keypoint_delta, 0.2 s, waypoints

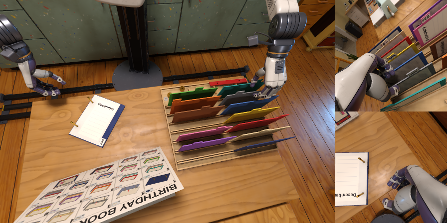R -388 554 331, 61 79 10, -59 53 -61, 31, tips 15 24 124, 21 70 125, 4 70 125, -13 71 121, -27 73 109. L 381 490 318, 0 100 4, -19 -4 98, 26, tips 15 -26 124, 21 -68 125, 4 -68 125, -13 -68 122, -27 -70 109. Base. Camera 656, 7 92 40, 100 -8 0

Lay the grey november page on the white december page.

R500500500497503497503498503t500500500i500500500l500500500 L497512504503502488501499501t500497501i500504500m500505500r500506500l500505500 B500500500
